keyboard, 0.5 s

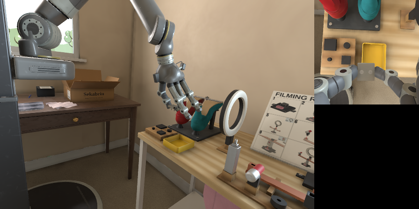R 78 134 619, 27 94 20, 63 -2 -78, 24, tips 0 -27 174, 30 103 174, 0 21 177, -30 103 174. Base. Camera 312, 2 22 98, 100 -8 0

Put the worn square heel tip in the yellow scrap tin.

> d5 f71 s31 i1 q1 x15
